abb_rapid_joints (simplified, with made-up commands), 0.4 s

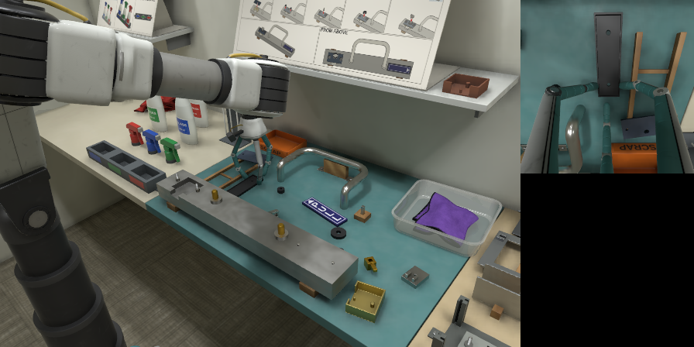R joints 69 16 -97 76 72 -73 6, 609 -16 13, 0 0 -100, 53 85 0, 46, tips 0 -27 200, 27 18 200, -26 14 198. Torso joints 452. Base. Camera -146 -763 672, 61 59 -52, 66 -75 -8
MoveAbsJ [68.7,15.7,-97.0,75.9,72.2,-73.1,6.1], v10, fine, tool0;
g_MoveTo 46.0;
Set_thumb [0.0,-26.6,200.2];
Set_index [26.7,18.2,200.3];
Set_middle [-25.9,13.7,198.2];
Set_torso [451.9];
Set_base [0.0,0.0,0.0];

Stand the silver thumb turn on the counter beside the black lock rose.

MoveAbsJ [68.7,15.7,-97.0,76.0,72.1,-73.0,6.2], v10, fine, tool0;
g_MoveTo 59.5;
Set_thumb [0.0,-34.8,200.2];
Set_index [32.5,21.3,200.3];
Set_middle [-31.0,17.7,199.1];
